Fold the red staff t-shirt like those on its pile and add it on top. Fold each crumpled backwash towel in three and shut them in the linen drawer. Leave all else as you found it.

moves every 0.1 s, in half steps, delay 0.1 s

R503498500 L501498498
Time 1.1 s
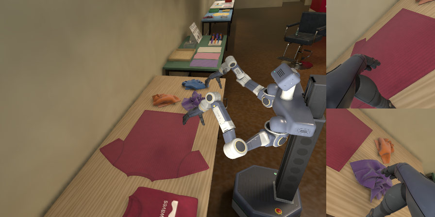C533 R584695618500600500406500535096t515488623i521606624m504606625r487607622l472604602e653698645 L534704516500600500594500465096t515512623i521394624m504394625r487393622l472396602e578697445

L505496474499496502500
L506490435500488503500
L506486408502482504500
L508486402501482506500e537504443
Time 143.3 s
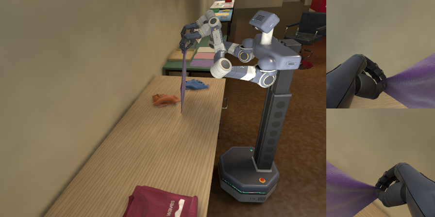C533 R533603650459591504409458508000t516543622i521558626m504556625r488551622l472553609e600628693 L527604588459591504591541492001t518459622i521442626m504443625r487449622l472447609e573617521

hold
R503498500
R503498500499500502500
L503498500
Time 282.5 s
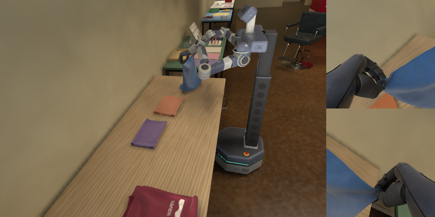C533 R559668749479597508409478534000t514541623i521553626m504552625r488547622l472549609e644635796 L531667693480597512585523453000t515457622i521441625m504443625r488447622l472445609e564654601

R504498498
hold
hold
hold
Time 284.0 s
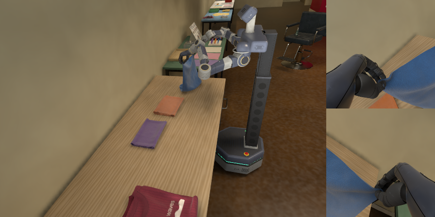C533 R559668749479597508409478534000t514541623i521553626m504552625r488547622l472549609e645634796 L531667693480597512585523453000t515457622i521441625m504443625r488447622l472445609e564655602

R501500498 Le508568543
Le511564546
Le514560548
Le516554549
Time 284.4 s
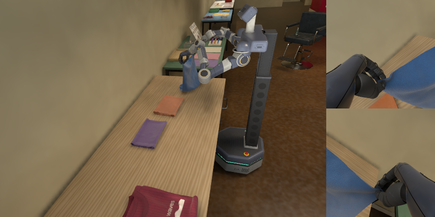C533 R559668749479597508409478534000t514541623i521553626m504552625r488547622l472549609e644634796 L531667693480597512585523453000t515457622i521441625m504443625r488447622l472445609e566669610

Re494518501 Le513540542
Re484548498
Re481570496
Re478574493
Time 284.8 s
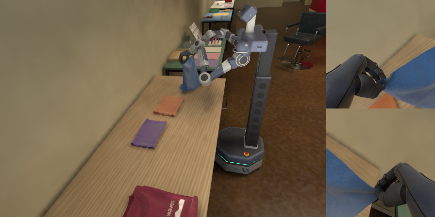C533 R559668749479597508409478534000t514541623i521553626m504552625r488547622l472549609e643639796 L532667693480597512585523453000t515457622i521441625m504443625r488447622l472445609e568677617

Re470582483
Re471578479
Re473568475
Re475566474
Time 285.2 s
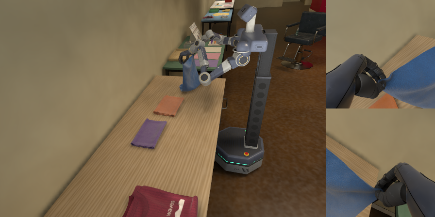C533 R559667749479597508409478534000t514541623i521553626m504552625r488547622l472549609e638655793 L531667693480597512585523453000t515457622i521441625m504443625r488447622l472445609e568677617

R490486503502500501500e474538478 L493486500500498500500
R468462509502498504500 L478462503500494503500
R454446515502498504500 L468446506501492506500
R451442516502498507500 L464442508504492505500
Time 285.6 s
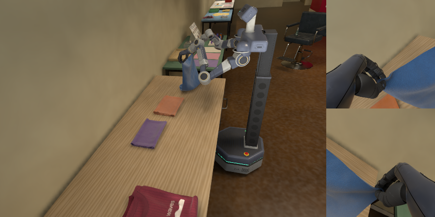C533 R556664750478597508409476533000t514541623i521553626m504552625r488547622l472549609e632663789 L529664693479597511586523454000t515457622i521441625m504443625r488447622l472445609e566674619

R451442516502498507500 L462442507504490505500
R452442514502498507500 L465442507502490507500
R452442514502498507500 L465442507501490506500
R452442517502498507500 L465442507501492506500
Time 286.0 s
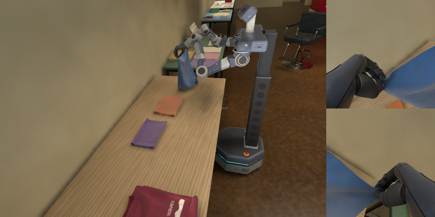C533 R544652754474596509409473531000t514541623i521553626m504552625r488547622l472549609e626655787 L520651695475596511588527461000t515457622i521441625m504443625r488447622l472445609e563664624

R452442517501498506500 L465442507502492507500
R452442514501498506500 L465442507504490505500
R452442514502498507500 L465442507504490505500
R451442516502498507500 L465442507502490507500
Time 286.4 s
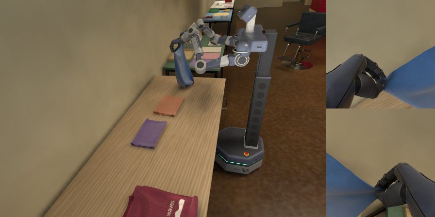C533 R533639757471595509410469530000t514541623i520553626m504552625r488547622l472549609e620647784 L512639697471595510589531467000t515457622i521441625m504443625r488447622l472445609e560654629

R452440517502498507500 L462440507502492507500e498450519
R454436515504498508500 L457436511504498508500
R454432515503500510500 L453432510503500510500
R454430515503500510500 L452430511503500510500
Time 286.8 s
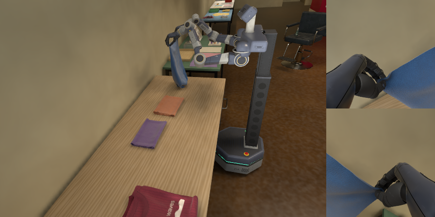C533 R521626762466594511410465527000t514541623i520553626m504552625r488547622l472549609e614638779 L502626700466594511589535472000t515457622i521441625m504443625r488447622l472445609e560643634

R454430515503500510500i499487495 L452430511503500510500
R454430515503500510500 L453432513503500510500
R454430515503502510500 L453432513503500510500
R455432514503502510500 L452430511503500510500
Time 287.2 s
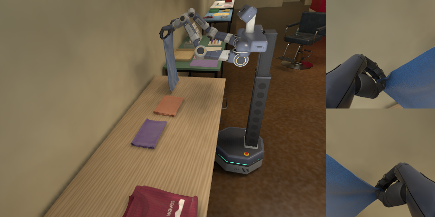C533 R510611765461591512413459527000t514541623i520553626m504552625r488547622l472549609e609627771 L491611703461591512587541473000t515457622i521441625m504443625r488447622l472445609e563629640

R466448509504500508500 L465446507501500508500
R486474505 L486474502
R500492500
hold
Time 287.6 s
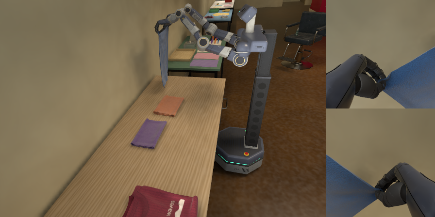C533 R502600768457589513415455526000t514541623i520553626m504552625r488547622l472549609e605618762 L483600705457590513585545473000t515457622i521441625m504443625r488447622l472445609e568617647

L504500498502500501500
hold
hold
hold
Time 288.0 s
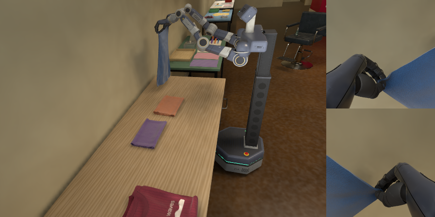C533 R502600768457589514415455526000t514541623i520553626m504552625r488547622l472549609e605618762 L483600705457589514585545473000t515457622i521441625m504443625r488447622l472445609e568618647

hold
hold
R505498496 L505500496
hold
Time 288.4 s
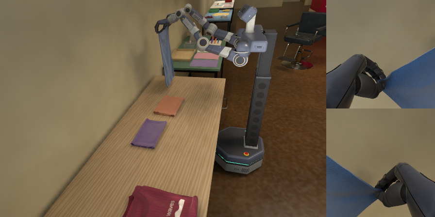C533 R502600768457589514415455526000t514541623i520553626m504552625r488547622l472549609e605618762 L483600705457589514585545473000t515457622i521441625m504443625r488447622l472445609e568618647

hold
hold
hold
hold
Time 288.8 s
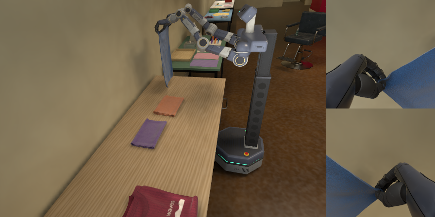C533 R502600768457589514415455526000t514541623i520553626m504552625r488547622l472549609e605618763 L483600705457589514585545474000t515457622i521441625m504443625r488447622l472445609e567618647

hold
hold
hold
hold
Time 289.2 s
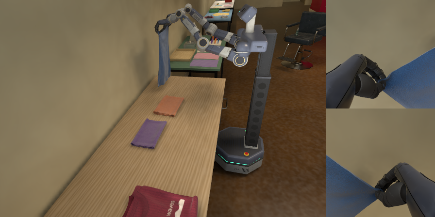C533 R502600768457589514415455526000t514541623i520553626m504552625r488547622l472549609e605618763 L483600705457589514585545473000t515457622i521441625m504443625r488447622l472445609e567618647

hold
hold
hold
hold
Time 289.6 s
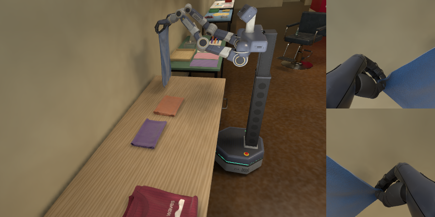C533 R502600768457589514415455526000t514541623i520553626m504552625r488547622l472549609e605618763 L483600705457589514585545473000t515457622i521441625m504443625r488447622l472445609e567618647

hold
hold
hold
hold
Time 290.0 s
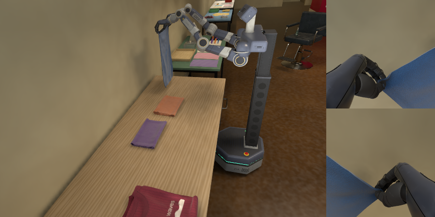C533 R502600768457589514415455526000t514541623i520553626m504552625r488547622l472549609e605618763 L483600705457589514585545473000t515457622i521441625m504443625r488447622l472445609e567618647

hold
hold
hold
hold
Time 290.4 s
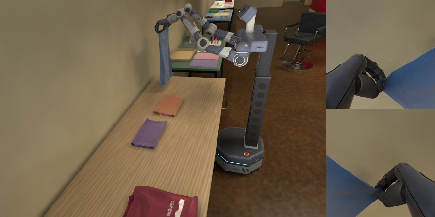C533 R502600768457589514415455526000t514541623i520553626m504552625r488547622l472549609e605618763 L483600705457589514585545473000t515457622i521441625m504443625r488447622l472445609e567618647

hold
hold
hold
hold
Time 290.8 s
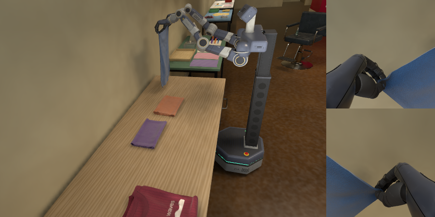C533 R502600768457589514415455526000t514541623i520553626m504552625r488547622l472549609e605618763 L483600705457589514585545473000t515457622i521441625m504443625r488447622l472445609e567618647

hold
hold
hold
hold
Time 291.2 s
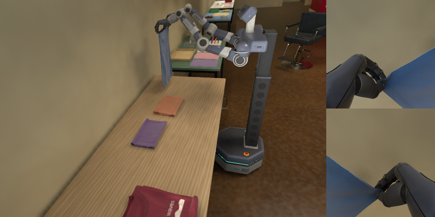C533 R502600768457589514415455526000t514541623i520553626m504552625r488547622l472549609e605618763 L483600705457589514585545473000t515457622i521441625m504443625r488447622l472445609e567618647

hold
hold
hold
hold
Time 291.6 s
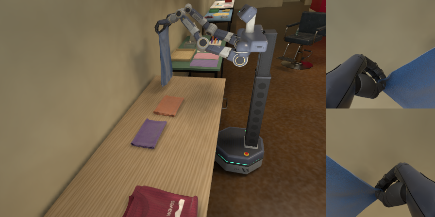C533 R502600768457589514415455526000t514541623i520553626m504552625r488547622l472549609e605618763 L483600705457589514585545473000t515457622i521441625m504443625r488447622l472445609e567618647

hold
hold
hold
hold
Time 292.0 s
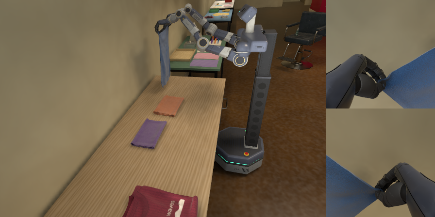C533 R502600768457589514415455526000t514541623i520553626m504552625r488547622l472549609e605618763 L483600705457589514585545473000t515457622i521441625m504443625r488447622l472445609e567618647

hold
hold
hold
hold
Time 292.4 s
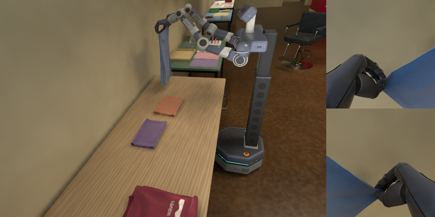C533 R502600768457589514415455526000t514541623i520553626m504552625r488547622l472549609e605618763 L483600705457589514585545473000t515457622i521441625m504443625r488447622l472445609e567618647

hold
hold
hold
hold
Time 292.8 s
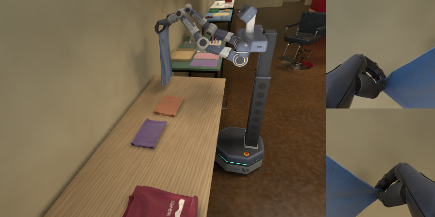C533 R502600768457589514415455526000t514541623i520553626m504552625r488547622l472549609e605618763 L483600705457589514585545473000t515457622i521441625m504443625r488447622l472445609e567618647

hold
hold
hold
hold
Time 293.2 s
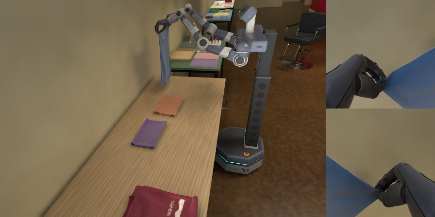C533 R502600768457589514415455526000t514541623i520553626m504552625r488547622l472549609e605618763 L483600705457589514585545474000t515457622i521441625m504443625r488447622l472445609e567618647

hold
hold
hold
hold
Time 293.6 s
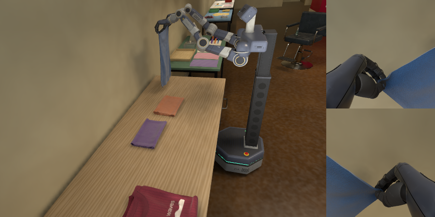C533 R502600768457589514415455526000t514541623i520553626m504552625r488547622l472549609e605618763 L483600705457589514585545473000t515457622i521441625m504443625r488447622l472445609e567618647

hold
hold
hold
hold
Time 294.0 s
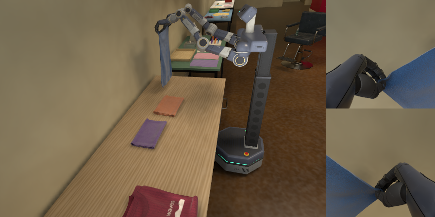C533 R502600768457589514415455526000t514541623i520553626m504552625r488547622l472549609e605618763 L483600705457589514585545473000t515457622i521441625m504443625r488447622l472445609e567618647

hold
hold
hold
hold
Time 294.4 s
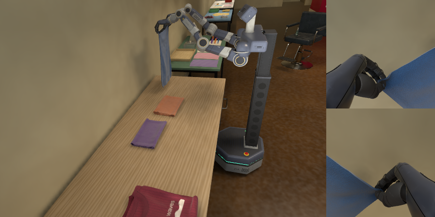C533 R502600768457589514415455526000t514541623i520553626m504552625r488547622l472549609e605618763 L483600705457589514585545473000t515457622i521441625m504443625r488447622l472445609e567618647

hold
hold
hold
R508520496e502512517 L508518496
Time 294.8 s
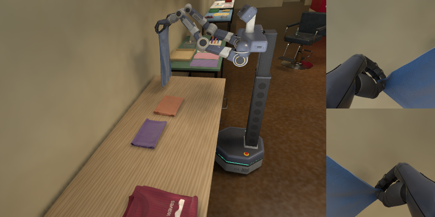C533 R502600768457589514415455526000t514541623i520553626m504552625r488547622l472549609e605618763 L483600705457589514585545473000t515457622i521441625m504443625r488447622l472445609e567618647

R514540495498500499500 L512538494498500499500
R512548497 L512550494500500497500
R514544495500500497500 L515546494500500497500
R526538492498500496500 L526540492500500497500
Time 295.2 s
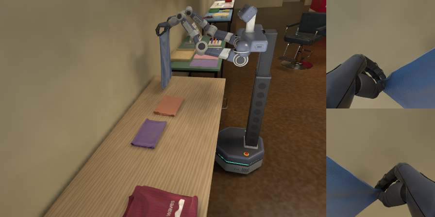C533 R504607767457589513415455526000t514541623i520553626m504552625r488547622l472549609e607624768 L485607704457589513585545473000t515457622i521441625m504443625r488447622l472445609e564626643

R540532487498500496500 L538532486498500496500
R544530485498500496500 L544530485499500494500
R542530487499500494500 L544530485499500494500
R541530488499500494500 L541530485499500494500
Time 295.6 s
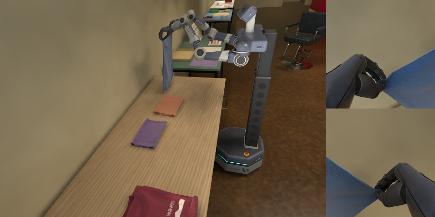C533 R511615765459591512414458527000t514541623i520553626m504552625r488547622l472549609e610631774 L491615702460591513587542473000t515457622i521441625m504443625r488447622l472445609e561635639

R542532487499500494500 L541532485498500493500
R548536483498500493500e519524522 L546536485498500493500
R554540481498500493500e522524524 L555540483498500493500
R559542481498498493500 L559542481498500493500
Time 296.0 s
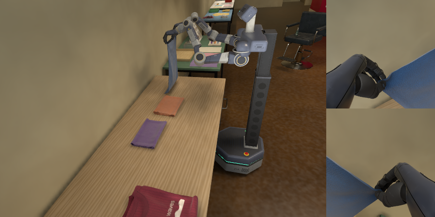C533 R520623762463592512412461528000t514541623i520553626m504552625r488547622l472549609e614637779 L501623699463592512588539473000t515457622i521441625m504443625r488447622l472445609e560643635

R559542481498498493500 L560544480498500493500
R559544481499500492500 L557546480496500492500
R556544482499500492500 L556544482496500492500
R556544482496500492500 L558544483499500492500
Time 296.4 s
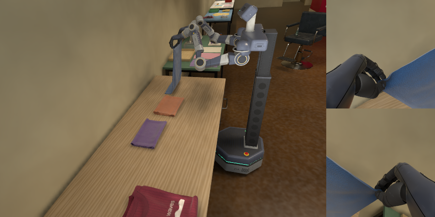C533 R533633759467594511410466528000t514541623i520553626m504552625r488547622l472549609e620645784 L513633695467594510590534472000t515457622i521441625m504443625r488447622l472445609e561652630

R557544480496500492500e524526515 L557542480499500492500
R557544480499500492500 L557544480496500492500e504532485
R559546481499500492500 L559546481496500492500e505530484
R559548481497500490500 L558548483497500490500
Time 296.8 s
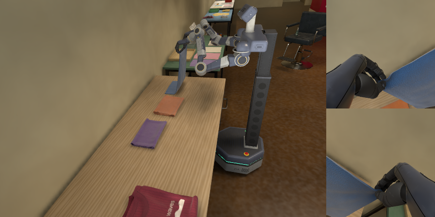C533 R545643755472596509409471529000t514541623i520553626m504552625r488547622l472549609e625651787 L526643691472596509592529472000t515457622i521442625m504443625r488447622l472445609e562660628

R556550482497500490500 L556550482497500490500
R556548482496500492500 L556548482496500492500e509532484
R557548480498500493500 L557550480496500492500e507520473
R557548480499500492500e531524508 L559548481499500492500e501504458
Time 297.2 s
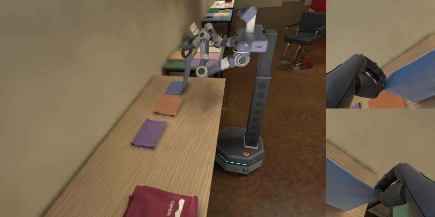C533 R558655751478597506407477529000t514541623i520553626m504552625r488547622l472549609e631659789 L538654688478597507593523471000t515457622i521442625m504443625r488447622l472445609e564667625

R556546482497500490500e540504517 L556546482499500492500e500490450
R552538484497498490500e542490521 L550540483497500490500e498482456
R546530485499498492500e536484519 L546530485497500490500e496478465
R544528485498500493500e532482517 L544526485498500493500e497478470
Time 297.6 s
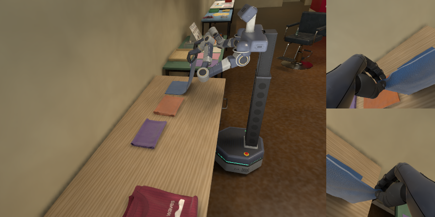C533 R570665747484599505406483529000t514541623i520553626m504552625r488547622l472549609e639661792 L550665684484599505594517471000t515457622i521442625m504443625r488447622l472445609e564667615

R542526487498500493500e532482514 L544526485498500493500e499480474
R545526486498500493500e526492509 L544526485498500493500e500484477
R545526486498500493500e526492509 L544526485498502493500e502484481
R544526485498500493500e527486510 L544526485498500493500e500486483
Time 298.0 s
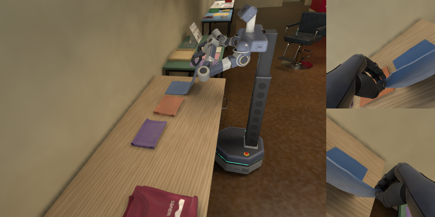C533 R579671744489599504405488529000t514541623i520553626m504552625r488547622l472549609e646658795 L560671681489599504595512471000t515457622i521442625m504443625r488447622l472445609e564662609

R540524487498500493500e522490507 L541524488498500493500e500488487
R526514492 L526516492e500494493
R510504497 L510504497500500497500e500498497
R501500498501500498500 L501500498
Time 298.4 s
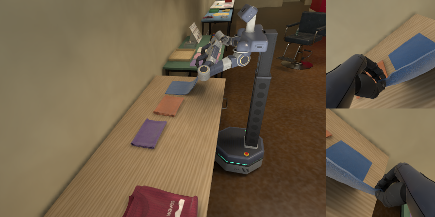C533 R587676742493600502405492530000t514541623i520553626m504552625r488547622l472549609e651657797 L568676678492600502595508471000t515457622i521442625m504443625r488447622l472445609e563660607

hold
hold
hold
hold
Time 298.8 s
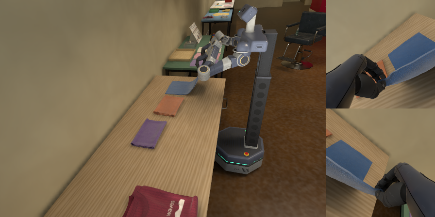C533 R587676742493600502405493530000t514541623i520553626m504552625r488547622l472549609e651657797 L568676678493600502595507471000t515457622i521442625m504443625r488447622l472445609e563660607

L503498500
L502498501
L500498500
hold
